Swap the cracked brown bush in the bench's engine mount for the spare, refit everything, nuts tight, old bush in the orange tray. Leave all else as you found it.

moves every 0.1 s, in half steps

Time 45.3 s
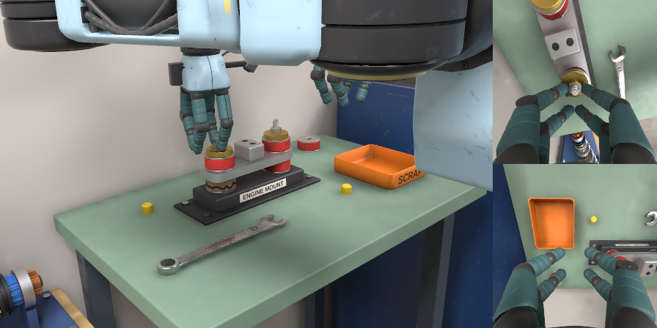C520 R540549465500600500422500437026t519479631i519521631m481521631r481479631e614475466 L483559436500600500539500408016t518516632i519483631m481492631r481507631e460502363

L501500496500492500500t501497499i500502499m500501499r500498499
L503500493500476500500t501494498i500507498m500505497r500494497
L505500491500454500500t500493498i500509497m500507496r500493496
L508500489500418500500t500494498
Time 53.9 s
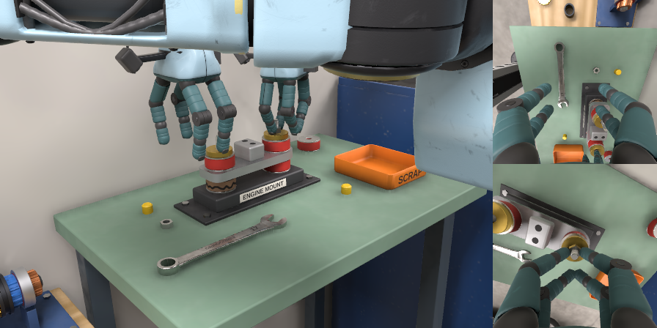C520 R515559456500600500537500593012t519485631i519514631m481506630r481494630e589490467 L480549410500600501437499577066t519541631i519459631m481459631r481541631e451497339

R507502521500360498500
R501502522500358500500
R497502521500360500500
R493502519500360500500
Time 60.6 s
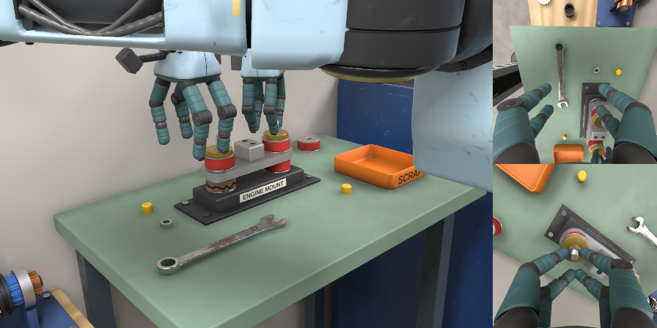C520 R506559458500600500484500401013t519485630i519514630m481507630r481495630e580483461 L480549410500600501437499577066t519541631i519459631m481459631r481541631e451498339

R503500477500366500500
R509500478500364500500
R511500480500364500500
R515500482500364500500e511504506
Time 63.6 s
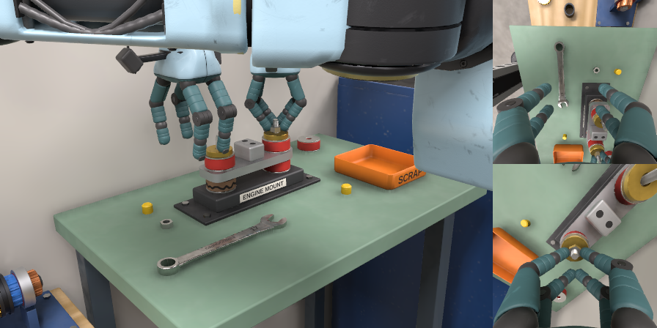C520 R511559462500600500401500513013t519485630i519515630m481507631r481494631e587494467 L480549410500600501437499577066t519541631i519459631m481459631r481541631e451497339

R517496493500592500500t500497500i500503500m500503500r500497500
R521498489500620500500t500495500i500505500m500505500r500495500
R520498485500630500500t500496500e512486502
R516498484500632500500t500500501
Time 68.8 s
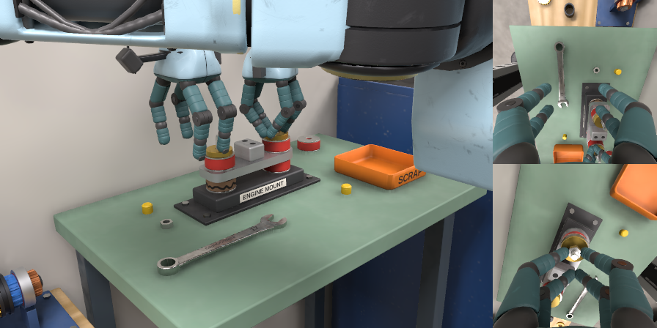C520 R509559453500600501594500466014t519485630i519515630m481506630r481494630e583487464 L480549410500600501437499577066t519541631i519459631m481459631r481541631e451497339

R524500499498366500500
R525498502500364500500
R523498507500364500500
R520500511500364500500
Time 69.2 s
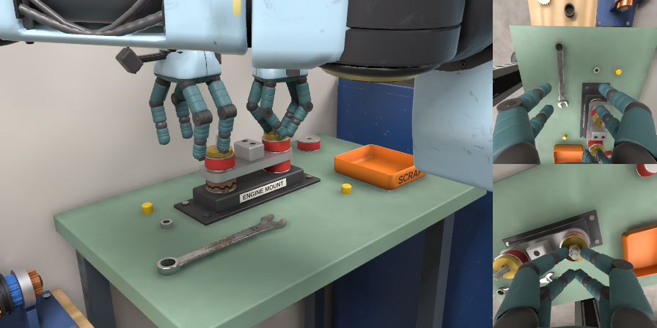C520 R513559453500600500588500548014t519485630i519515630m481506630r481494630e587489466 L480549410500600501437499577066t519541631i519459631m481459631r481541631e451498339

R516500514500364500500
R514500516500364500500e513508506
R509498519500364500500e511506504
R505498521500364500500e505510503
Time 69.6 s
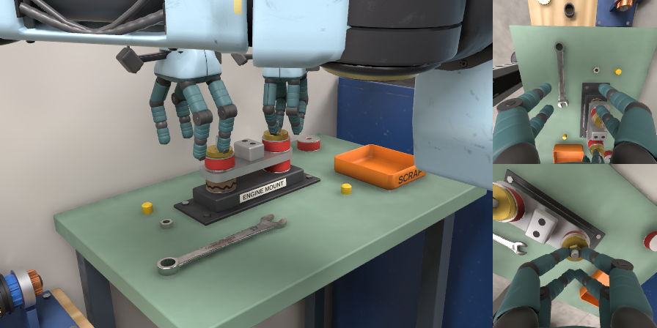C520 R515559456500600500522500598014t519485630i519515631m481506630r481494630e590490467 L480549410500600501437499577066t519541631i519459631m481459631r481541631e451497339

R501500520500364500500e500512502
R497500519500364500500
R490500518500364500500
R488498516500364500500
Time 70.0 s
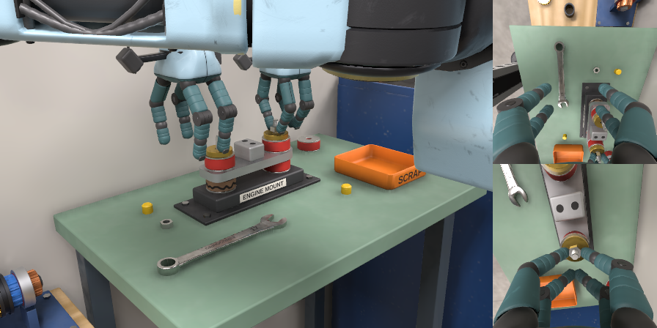C520 R514559460500600500441500581014t519485630i519515631m481506630r481494630e590492467 L480549410500600501437499577066t519541631i519459631m481459631r481541631e451497339

R486498512500364500500
R483500509502372500500
R488500504502410500500
hold
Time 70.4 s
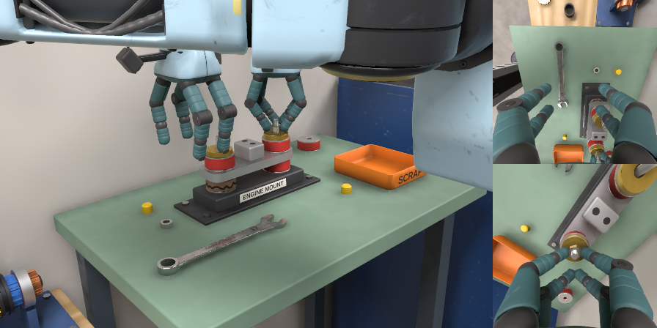C520 R511559462500600500402500518014t519485630i519515631m481506630r481494630e587495467 L480549410500600501437499577066t519541631i519459631m481459631r481541631e451497339

hold
hold
hold
R502496500t500502500i500497499m500497499r500503499
R504496497500510500500t500499500i500499500m500501500r500501500
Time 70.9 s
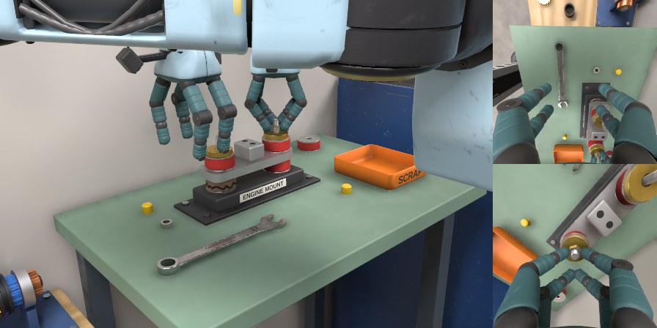C520 R511559462500600500401500512014t519485630i519515631m481506630r481494630e587495467 L480549410500600501437499577066t519541631i519459631m481459631r481541631e451497339

R510496497500548500500t500498500i500502500m500502500r500498500e508490501
R517496493500592502500t500496500i500504500m500504500r500496500e510486503
R521496489500620502500t500496500i500504500r500496500
R518498485500630500500t500499500m500505500r500494500
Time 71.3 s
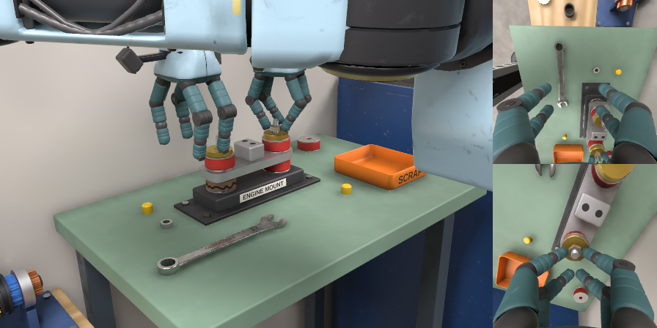C520 R513558461500600501416500555021t519481631i519518631m481509631r481491631e589493467 L480549410500600501437499577066t519541631i519459631m481459631r481541631e451497339

R516500484500632500500i500500501m500509500r500491500
R512500482500634500500i500499500
R507498479500634500500i500499500r500494500
R505498477500634500500t500499501e495488497
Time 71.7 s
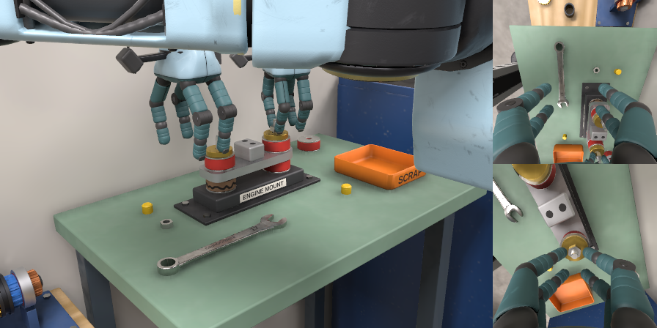C520 R515558458500600500484500599021t519482630i519519631m481517631r481483631e590492467 L480549410500600501437499577066t519541631i519459631m481459631r481541631e451497339

R501498478500632500500e493484495
R497500478500632502500m500501500e489486494
R491498481500632502500e485488492
R488500484500634500500
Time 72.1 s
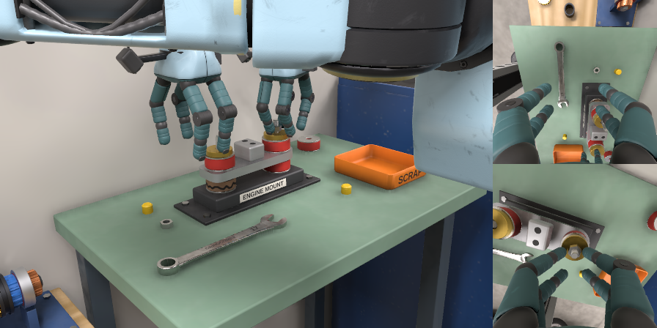C520 R514558454500600500562500578022t519481631i519519631m481519631r481481631e589489466 L480549410500600501437499577066t519541631i519459631m481459631r481541631e451498339

R484498486500634500500
R482498490500634500500
R481498495500634502500
R482500499500632500500
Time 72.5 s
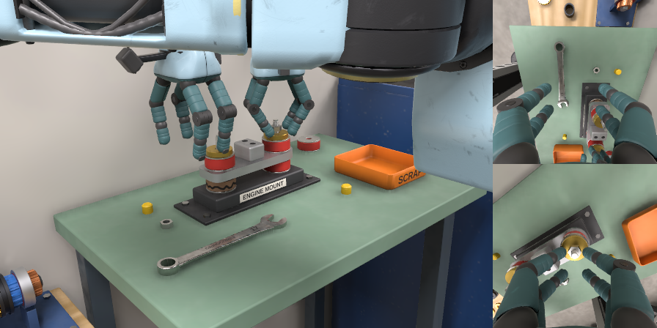C520 R511558453500600500600500506022t519481631i519519631m481519631r481481631e585487465 L480549410500600501437499577066t519541631i519459631m481459631r481541631e451498339

R482500503500632500500e478488487
R483500507500632500500
R486498512500634502500
R488498516500634500500
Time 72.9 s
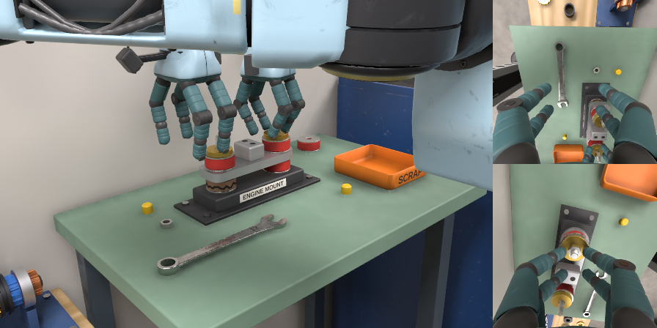C520 R507558454500600500572500431022t519481631i519519631m481519631r481481631e581485462 L480549410500600501437499577066t519541631i519459631m481459631r481541631e451497339

R492498517500634500500
R495498519500632500500
R501498520502632500500
R505498520502632500500
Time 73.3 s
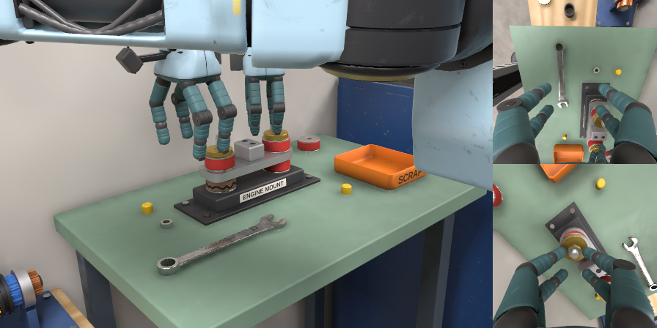C520 R506558457500600500497500400022t519481631i519519631m481519631r481481631e580484461 L480549410500600501437499577066t519541631i519459631m481459631r481541631e451497339

R509498519500634500500e501482494
R512500516500626502500
R510498511500586502500
R507498505500542500500
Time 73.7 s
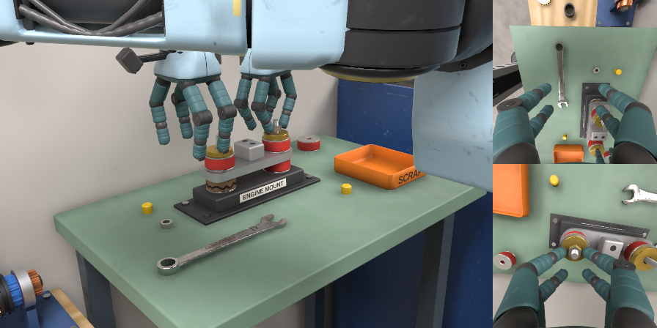C520 R507558460500600500430500429022t519481631i519519631m481519631r481481631e581481461 L480549410500600501437499577066t519541631i519459631m481459631r481541631e451498339

hold
hold
R502500498
R502500498500502500500t500506500i500495500m500496500r500504500
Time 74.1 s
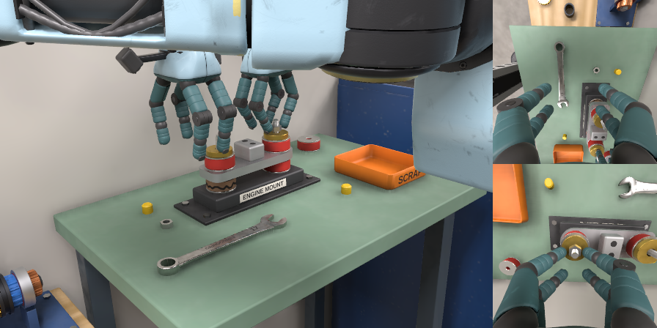C520 R507558461500600500426500433022t519481631i519519631m481519631r481481631e581481461 L480549410500600501437499577066t519541631i519459631m481459631r481541631e451498339

R504500497500508500500
R504500499500512500500t500506499i500495500r500504500
Rt500501499i500495500m500496500r500504500
Ri500500499m500496501r500504501
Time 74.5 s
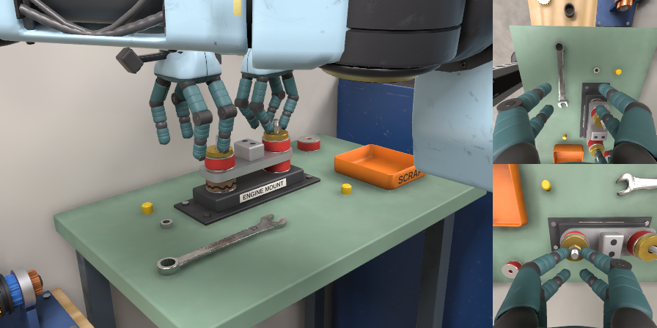C520 R507558461500600500422500437014t519485631i519515632m481514631r481486631e581481461 L480549410500600501437499577066t519541631i519459631m481459631r481541631e451498339

R502500498500498500500r500504501
R502500498500496500500i500500499m500496500r500505500
Rt499500500m500494500r500506500
R502500498500496502500i500501500r500506499
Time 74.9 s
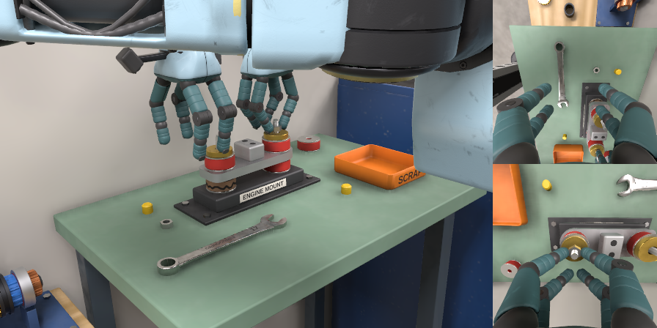C520 R507558461500600500424500436015t519484631i519516631m481509631r481491631e581481461 L480549410500600501437499577066t519541631i519459631m481459631r481541631e451498339

R502502498500496502500m500495500r500505500
R502502498500492500500t500502500i500498500m500498499r500502499
R499500496500476500500t500505499i500493498m500494497r500506497
R497500494500454500500t500506498i500491497m500493496r500507496
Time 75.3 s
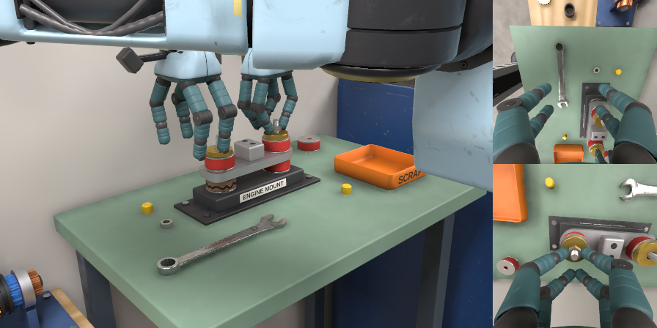C520 R507559460500600500430500428014t518485631i519515631m481507631r481494631e581481461 L480549410500600501437499577066t519541631i519459631m481459631r481541631e451498339

R494500489500420500500t500506498m500492496r500508496
R493500483500392500500
R497498478500374500500r500507497
R499498478500370500500
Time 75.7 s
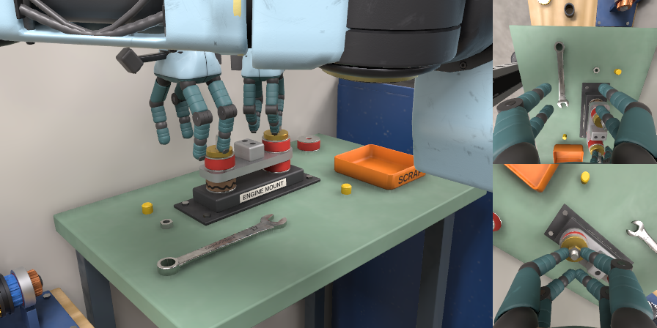C520 R506559458500600500489500401013t518485631i519514630m481506630r481494630e580484461 L480549410500600501437499577066t519541631i519459631m481459631r481541631e451498339

R505498477500368500500
R509498478500368500500 L502498498
R511498480500366502500e509506507
R515498482500366500500
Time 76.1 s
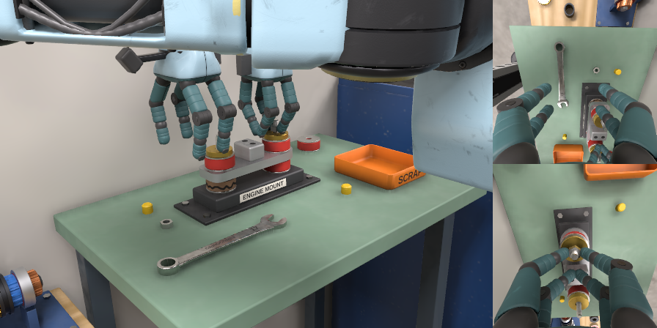C520 R507559454500600500566500425013t518485631i519515630m481506630r481494630e581486462 L480549410500600501437499577066t519541631i519459631m481459631r481541631e451497339

R518498485500366500500
R521498489500366500500
R523498493500368500500
R524498497500368500500
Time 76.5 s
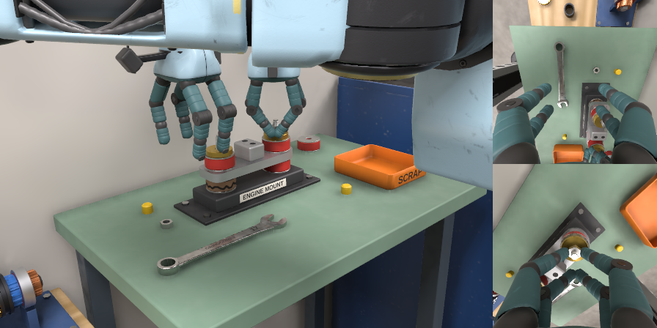C520 R510559453500600500599500489013t518485631i519515630m481506630r481494630e584487464 L480549410500600501437499577066t519541631i519459631m481459631r481541631e451497339

R523498503500368500500
R523498505500366500500e520508509
R520496509500366500500e517506508
R518498514500366500500e513506506
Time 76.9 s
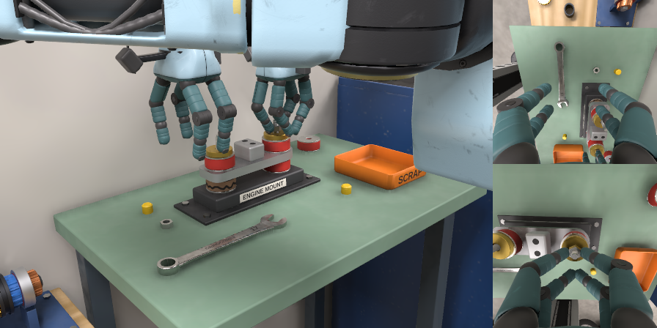C520 R514558454500600500568500573013t518486631i519515631m481506630r481494630e588489466 L480549410500600501437499577066t519541631i519459631m481459631r481541631e451497339

R514498516500366500500
R511498519500366500500
R505498520500366500500
R501498520502366500500
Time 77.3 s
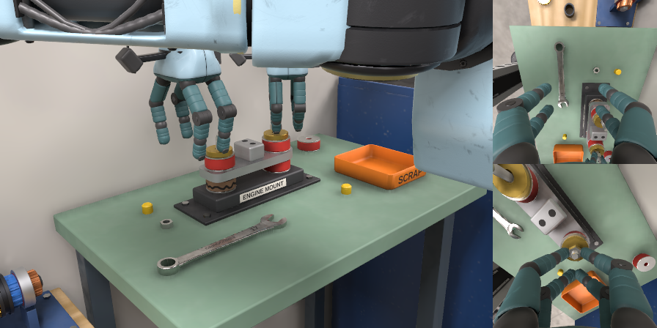C520 R515558458500600500491500600013t518486631i519515631m481506630r481494630e590491467 L480549410500600501437499577066t519541631i519459631m481459631r481541631e451497339

R497498519502368500500
R494498517500374500500
R496496511500412500500
R499492504
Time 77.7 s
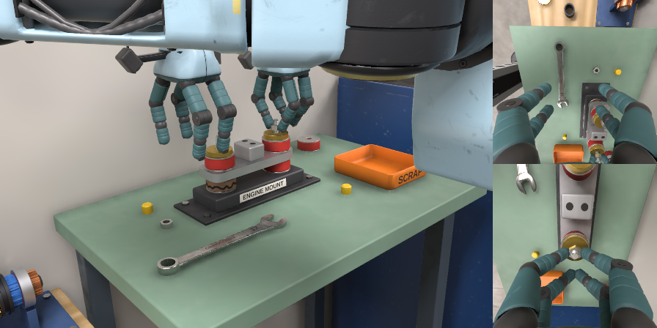C520 R514558460500600500431500572013t518486631i519515631m481506630r481494630e590493467 L480549410500600501437499577066t519541631i519459631m481459631r481541631e451497339

R500482500
R502474500
R502470500
R502468498e497482496
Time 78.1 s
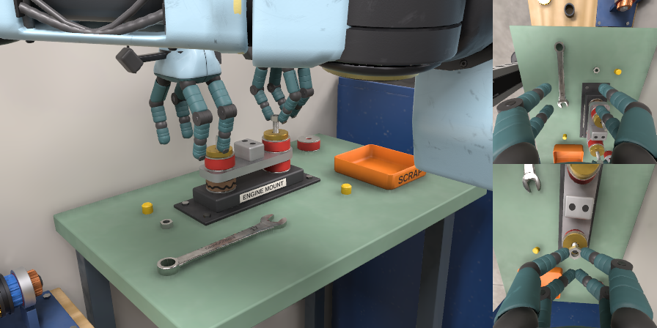C520 R514554461500600500429500570013t518486631i519515631m481506630r481494630e590492467 L480549410500600501437499577066t519541631i519459631m481459631r481541631e451497339

R502468498
R502474498
R504484499
R504492499
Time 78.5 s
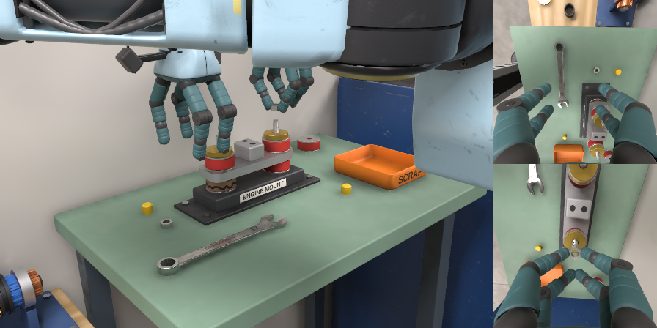C520 R514550461500600500429500571013t518486631i519515631m481506630r481494630e590489467 L480549410500600501437499577066t519541631i519459631m481459631r481541631e451497339

hold
hold
R512498510500530500500
R524498523500560500500 L505498503
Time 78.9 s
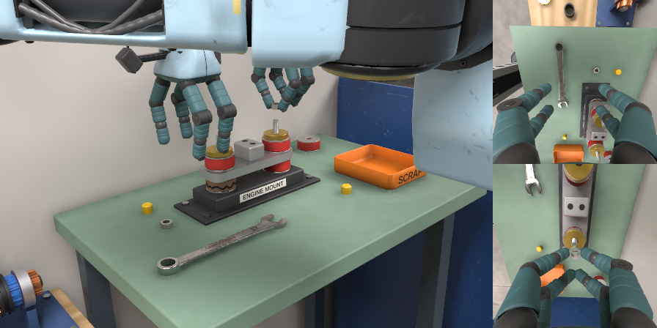C520 R515549462500600500436500577013t518486631i519515631m481506630r481494630e591489467 L480549410500600501437499577066t519541631i519459631m481459631r481541631e451497339

R533498532500580500500 L516498524
R535500535500586500500 L528496551
R535500535500586500500 L542494579
R533502536500586500500e527492504 L551494598500502500500
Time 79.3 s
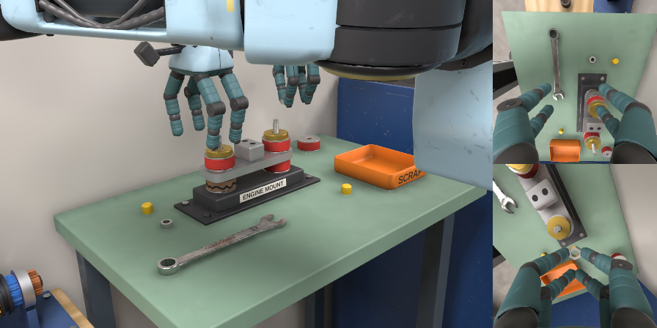C520 R521550468500600500484500599013t518486631i519515631m481506630r481494630e596489468 L485549420500600500437500577066t519541631i519459631m481459631r481541631e453497348

R533508534500586500500 L556494609
R535516533500586500500 L557494613
R535532531502586500500 L557502611
R533548534502584500500 L554516603
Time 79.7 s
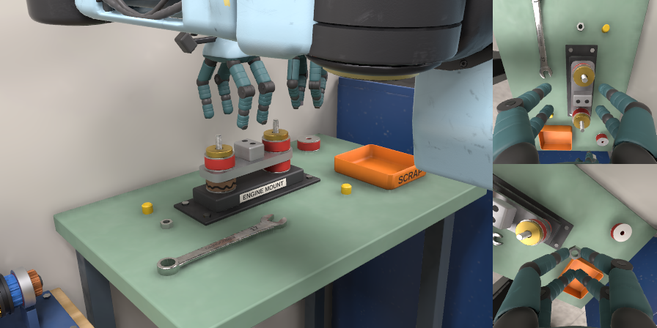C520 R526554474500600500538500593013t518486631i519515631m481506630r481494630e602488469 L495549440500600499437501578066t519541631i519459631m481459631r481541631e463497368

R531572532500580500500 L539548571
R526590528500574500500 L519578536
R521594521500560500500 L503590510
R516588514502546500500 L500586498
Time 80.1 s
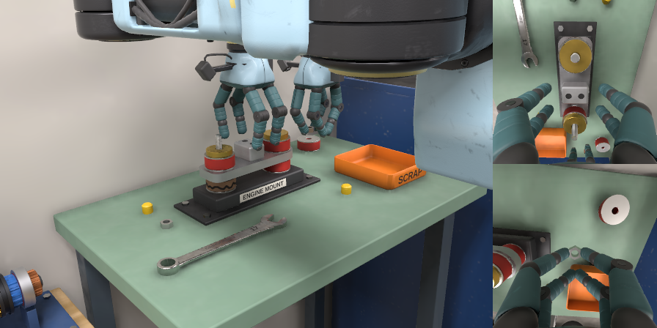C520 R531569480500600500573500568013t518486631i519515631m481506630r481494630e605494471 L499562448500600499437500578066t519541631i519459631m481459631r481541631e470502377

R511576506502528500500 L499570496
R506564501e488520500 L500554498
R502550498500504502500 L500532498
R502538498
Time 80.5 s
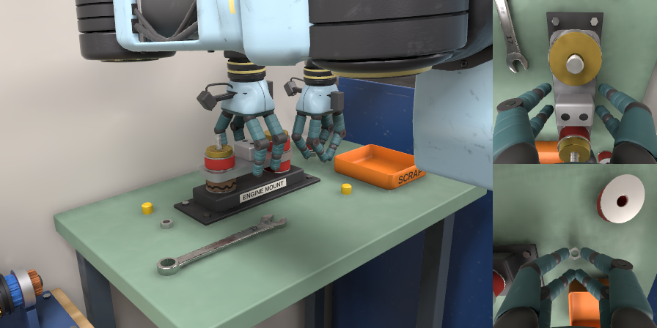C520 R532581480500600500579500561013t518486631i519515631m481506630r481494630e604499471 L499571448500600500437500578066t519541631i519459631m481459631r481541631e471507377

R502522498
hold
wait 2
L500500498
hold
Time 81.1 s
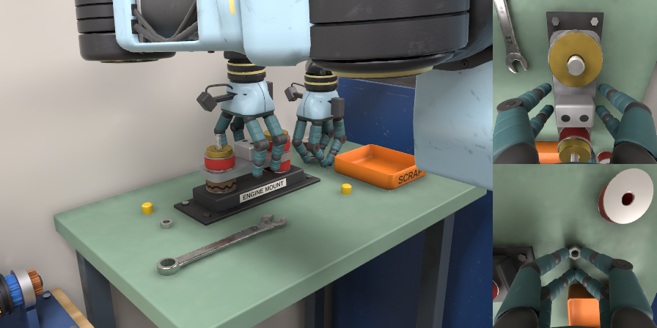C520 R532583480500600500579500561013t518486631i519515631m481506630r481494630e603500471 L499571448500600500437500578066t519541631i519459631m481459631r481541631e471507377

hold
L499500496
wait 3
Rt500503499i501494498m500495498r500505498 L500500498t500495500i500505500m500505500r500495500
Rt500501499i500498499m500498499r500502499
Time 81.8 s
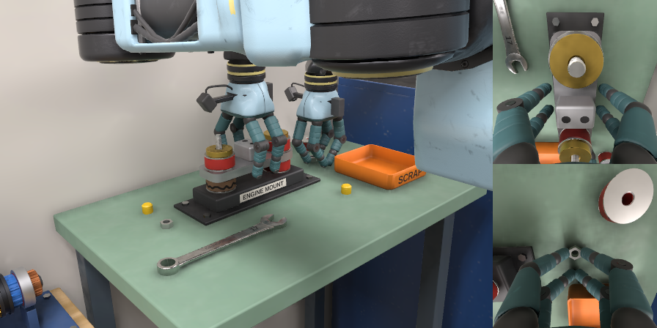C520 R532583480500600500579500561013t518486631i519515631m481506630r481494630e603500471 L499571448500600500437500578065t519541631i519460631m481459631r481540631e471507376

Rt500499500i500501500m500501500r500499500 Lt500495500i500505500m500505500r500495500
Rt500497500i500503500m500503500r500497500 L500500498t500495500i500505500m500505500r500495500
Rt500495500i500505500m500505500r500495500 Lt500495500i500505500m500505500r500495500
Rt500482500i500518500m500521500r500478500 Lt500495500i500505500m500505500r500495500
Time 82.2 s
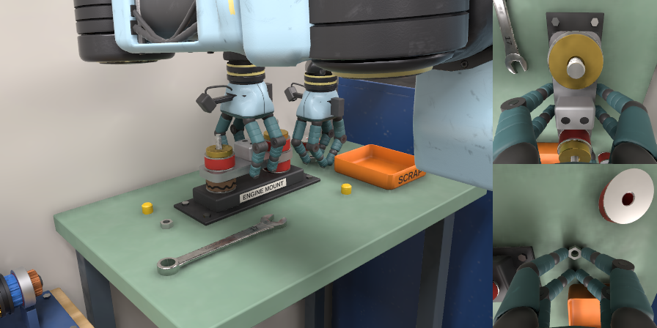C520 R532583480500600500579500561017t518483630i519517630m481508630r481492630e603500471 L498571448500600500437500578053t519534631i519465631m481465631r481534631e471507376

Rt500467499i500534499m500538500r500463500 Lt500499500i500501500m500505500r500495500
Rt500462498i500540498m500544498r500456498 Lt500484496i500524494m500524494r500476494
Rt500478498i500533496m500539495r500461495 Lt500469489i500546480m500545480r500455480
Rt500498500i500506499m500529494r500479496 Lt500458479i500558462m500558462r500443462
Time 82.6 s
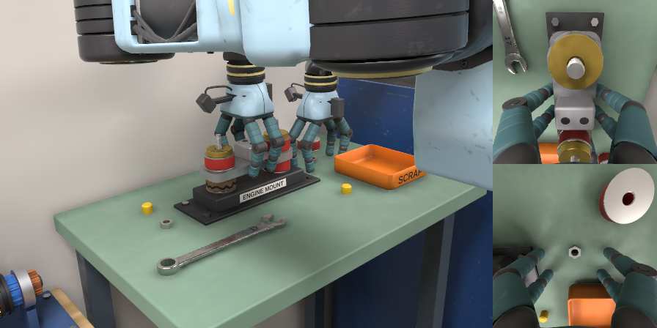C520 R532583480500600500579500561089t518447630i519553630m481548630r481452630e603500471 L498572448500600500437500578048t519531630i519468631m481468631r481532631e471507376

Rt500508501i500492501m500506499r500500501 Lt500459480r500444463
Rt500508502m500491503r500509503 L502496498t500460481
Ri500492502m500486504r500511503 L501486496
Ri500496501m500489503 L501472496
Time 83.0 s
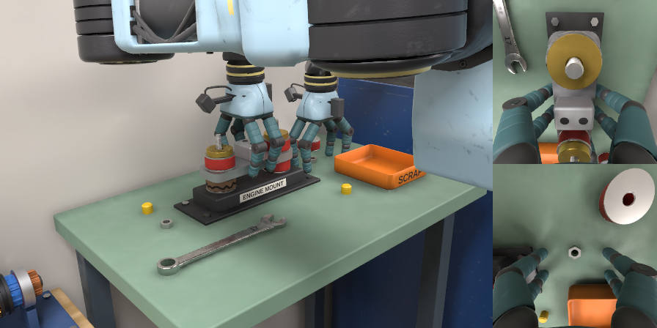C520 R532583481500600500579500561076t518454631i519546631m481551630r481452630e603500471 L498571448500600500437500578046t519530630i519468631m481468631r481531630e471507376

Rt500503500i500496501 L502452498
R502500498t500509500i500486500m500486501r500513500 L502436498
Rt500515499i500477498m500478499r500521499 L501414496
R499496496t500512499i500480498 L499404492
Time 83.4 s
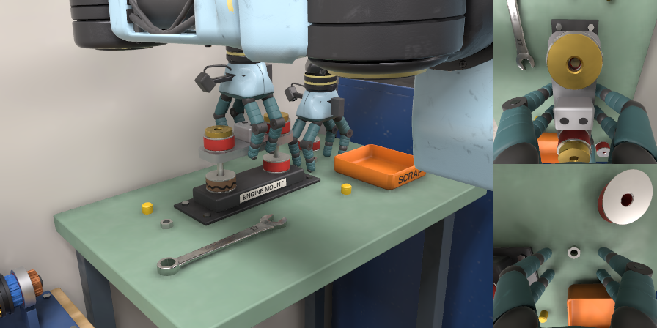C520 R532583481500600500579500561058t518462631i519537631m481539631r481464631e603500471 L498562448500600500437499578046t519530630i519468631m481468631r481531630e470503376

R499474496t500503499i500492499m500490499r500507499 L493416469
R499444494500502500500t500489501i500515501m500514501r500485501 L485440440
R492410487500508500500t500488501m500517501r500482501 L477464410
R485392478500516500500i500515501 L475480397
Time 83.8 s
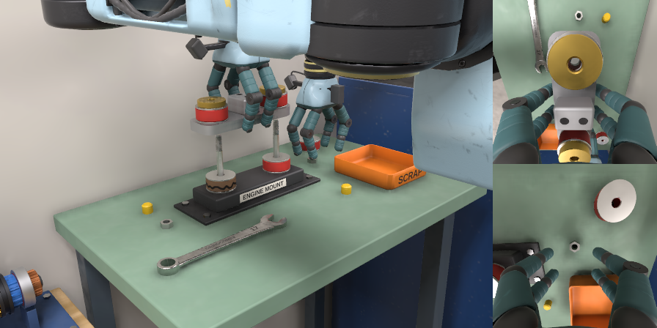C520 R532575480500600500580500560061t518460631i519537631m481538632r481463631e605497471 L496550439499600501437499578046t519530630i519468631m481468631r481531630e464498369

R473384470500526500500 L472492391
R465388465500536498500 L472496389
R448404451500552498500 L472498391e460498405
R434426435500566498500 L472496393e468496406
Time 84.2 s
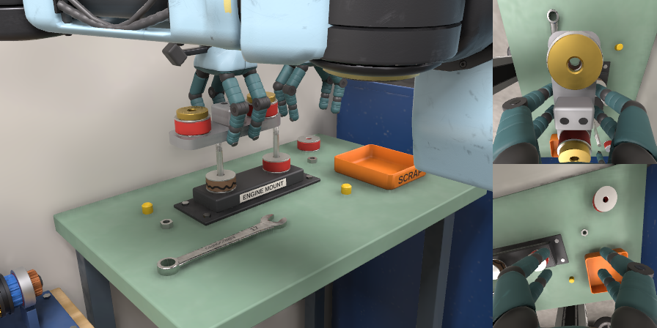C520 R525555474500600500591500541071t518457631i519544631m481544631r481456631e601489469 L491550420499600501437499578046t519530630i519468631m481468631r481531630e455498352

R422456420500578500500 L475496399e474496405
R415478413500586500500 L476496404
R412492412500590500500e403484462 L480496416
R412496412500590502500e402486454 L483496428
